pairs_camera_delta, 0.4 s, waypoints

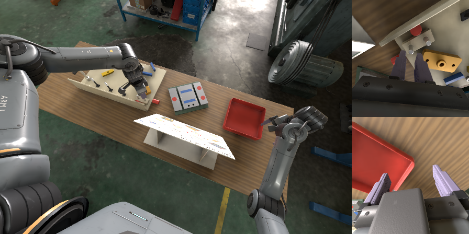R 475 80 668, 0 36 93, 36 87 -34, 94. L -193 -130 775, 0 36 93, -50 -81 31, 22. Base. Camera 777, 0 -36 -93

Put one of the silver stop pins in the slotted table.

L: position x=-1 y=+15 z=+43
